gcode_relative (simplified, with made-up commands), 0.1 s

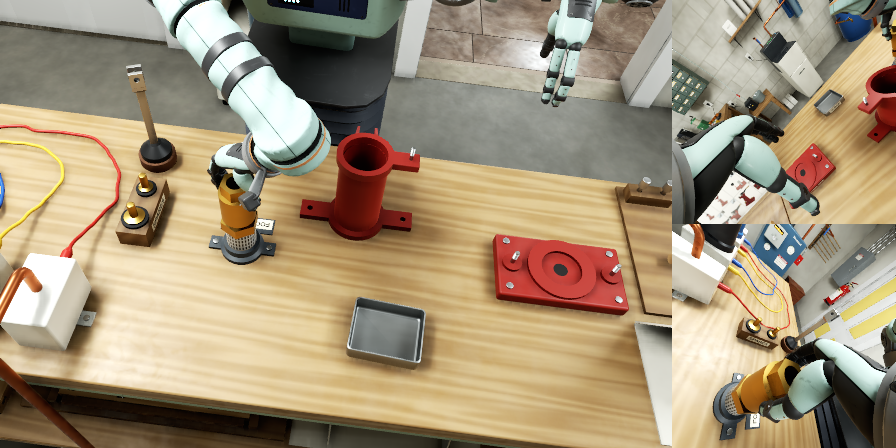R 549 -46 143, 0 0 -100, -51 -86 1, 48, tips 12 8 105, 18 70 105, 3 68 106. L 387 366 309, 0 0 -100, -100 0 0, 81, tips 13 10 103, 18 -89 104, 3 -89 105. Base. Camera 1055 132 803, -59 -3 -81, -14 99 7

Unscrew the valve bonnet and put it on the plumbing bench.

T1 G91 G1 X-0.3 Y-0.2 Z-0.4 A0.3 B0.0 C9.6 S30.9
T1 M100 (thumb) 0.4 13.0 -2.5
T1 M100 (index) 0.0 -7.7 -1.0
T1 M100 (middle) 0.4 -2.6 -0.9
